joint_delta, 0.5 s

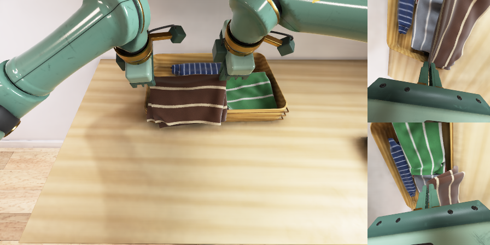R joints 110 32 -91 107 -135 99 -49, 567 -103 931, 37 5 -93, -93 -6 -37, 4. L joints 82 23 -59 108 105 -135 31, 558 85 919, 37 -5 -93, -93 -7 -37, 4. Torso joints 212. Base. Head 0 54. Camera 196 0 1235, 58 0 -81, 0 -100 0

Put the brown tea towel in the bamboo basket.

R469447492330552466397502 L472443544337446529366501 B500500500
